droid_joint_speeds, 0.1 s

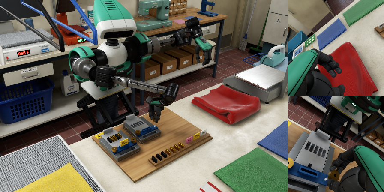R joints 110 11 -108 41 135 -115 -131, 541 -109 95, -1 -1 -100, -97 26 0, 16, tips 15 31 124, 24 61 126, 6 63 125, -10 43 56, -22 42 51. L joints 107 73 -62 113 82 -93 37, 482 304 264, 1 0 -100, -100 0 -1, 24, tips 15 -28 124, 24 -66 125, 7 -66 125, -10 -40 66, -22 -39 60. Torso joints 214. Base. Camera 1347 -924 870, -64 59 -49, 67 74 2

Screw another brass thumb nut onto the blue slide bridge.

[-0.05, 0.03, 0.01, 0.06, -0.04, 0.07, 0.01, 0.99, 0.000, 0.000, 0.000, 0.000, 0.000, 0.000, 0.000, 0.000, 0.000, 0.000, 0.000, 0.000, 0.000, 0.000, 0.000, 0.00, 0.02, 0.00, 0.01, 0.01, 0.00, 0.00, 0.75, 0.000, 0.000, 0.000, 0.000, 0.000, 0.000, 0.000, 0.000, 0.000, 0.000, 0.000, 0.000, 0.000, 0.000, 0.000, 0.000, 0.000, 0.000, 0.00]
